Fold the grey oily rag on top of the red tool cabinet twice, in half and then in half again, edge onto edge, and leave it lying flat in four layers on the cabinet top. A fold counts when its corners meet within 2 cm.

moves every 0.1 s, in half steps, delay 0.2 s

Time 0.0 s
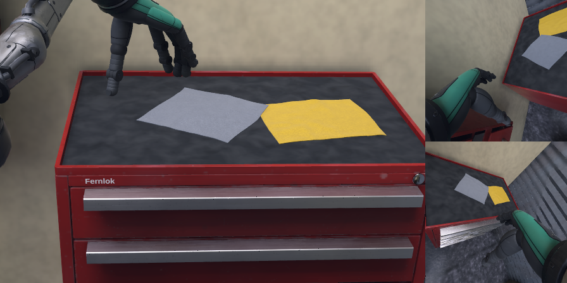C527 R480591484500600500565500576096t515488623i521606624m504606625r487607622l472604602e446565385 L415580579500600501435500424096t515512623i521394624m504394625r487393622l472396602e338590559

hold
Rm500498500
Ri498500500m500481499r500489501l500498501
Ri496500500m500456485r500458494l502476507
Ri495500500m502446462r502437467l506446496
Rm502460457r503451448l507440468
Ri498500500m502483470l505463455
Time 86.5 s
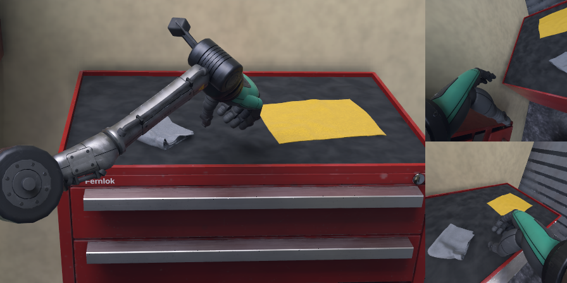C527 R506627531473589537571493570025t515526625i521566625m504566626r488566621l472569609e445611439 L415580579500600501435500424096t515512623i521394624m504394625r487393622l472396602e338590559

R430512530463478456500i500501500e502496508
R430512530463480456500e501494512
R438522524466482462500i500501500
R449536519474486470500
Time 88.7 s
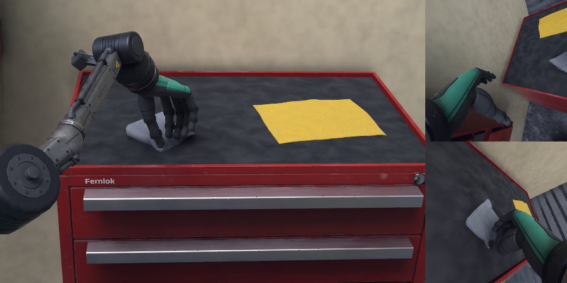C527 R485641538516598493549498587022t515528625i521565625m504565625r488566621l472568609e442614441 L415580579500600501435500424096t515512623i521394624m504394625r487393622l472396602e338590559

R500506500
R500508500
hold
hold
hold
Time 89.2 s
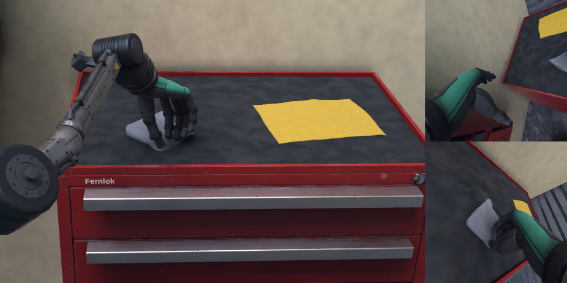C527 R485642538517598494549497587022t515529625i521565625m504565625r488566621l472568609e442614441 L415580579500600501435500424096t515512623i521394624m504394625r487393622l472396602e338590559

Rt501499500
Ri500500501
hold
Rt501499500
hold
R500506498502500498500i500501500
hold
Rt501500500
R500506498500502500500i500502500
hold
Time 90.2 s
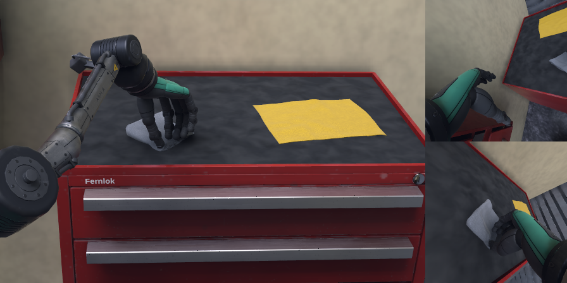C527 R485642538518598495549496587022t515528624i521564626m504565625r488566621l472568609e442614440 L415580579500600501435500424096t515512623i521394624m504394625r487393622l472396602e338590559

hold
hold
R500508500502498500500
R500508500504498500500t502496500i500504500m500503500r500503500l501503500
R502508502t502495500i500506500m500504500r500504500
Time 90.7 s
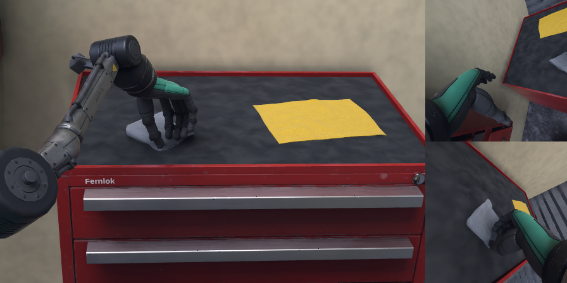C527 R485642538518598495550495587022t515528624i521566625m504565625r488566621l472568609e442614440 L415580579500600501435500424096t515512623i521394624m504394625r487393622l472396602e338590559

R506508506500500502500t502495501i500505500
R506506508496500502500t502490501i500507500m500506500r500506500l500505500
R506508508496500502500t502492501i500502500m500504500r500503500l500504500
R506508508496500502500t502487500i500505500m500508500r500507500l500508500
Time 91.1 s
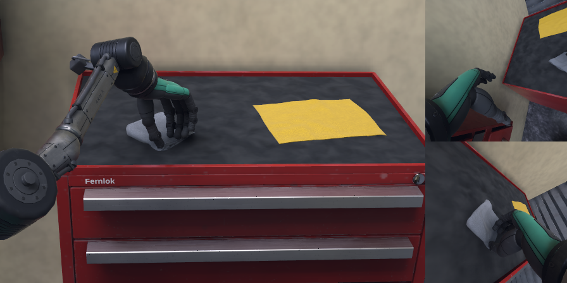C527 R486642538518598497549494587029t515525624i521570625m504568625r488569621l473571609e442615440 L415579579500600501435500424096t515512623i521394624m504394625r487393622l472396602e338590559

R506508508t502488500i500504500
Ri500505500m500504500
Rt502493500
hold
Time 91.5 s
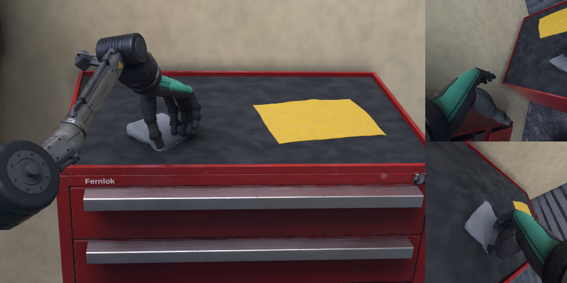C527 R487642540517598494549497587045t515516624i521575625m504576625r487576621l473579610e442613443 L415580579500600501435500424096t515512623i521394624m504394625r487393622l472396602e338590559

Rt502496501i500503500
hold
R500492500t500503500i500499500m500499499r500495500l500496500
R500476498t500509500i500495500m500498500r500494500l500494500
R506454496502502502500t500506500i500497500m500500501r500498501l500497500
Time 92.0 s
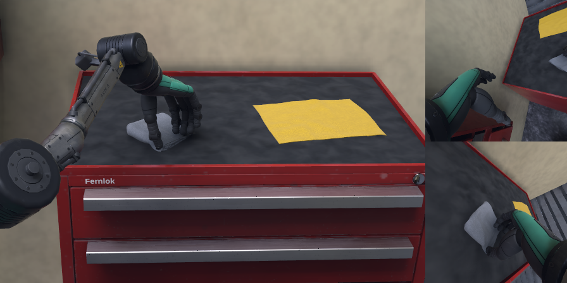C527 R487642541517598494549497587050t515513624i521579625m504577625r487577621l473580609e442613444 L415580579500600501435500424096t515512623i521394624m504394625r487393622l472396602e338590559

R512436493504502504500t500494501i500509501m500510501r500511502l500507500
R525438487511506513500t499479501i500519501m500520500r500518501l500518498
R539456480523512525500t499477500i500520500m500520499r500523499l500519496
R552478473530518536500i500514499m500513499
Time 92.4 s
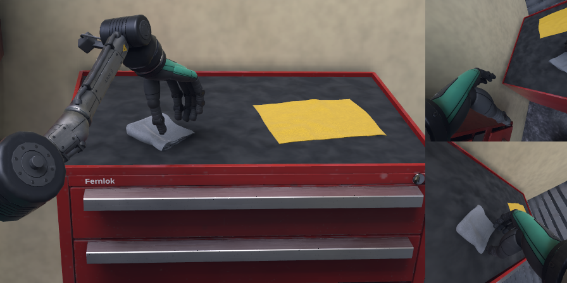C527 R488632540514599496550496587053t515514625i521581626m504582626r487580623l473581610e444611444 L416580579500600501435500424096t515512623i521394624m504394625r487393622l472396602e338590559

R560490472534520540500
R562494470534520542500
R562496470534518540500r500501500
R560496470534518540500
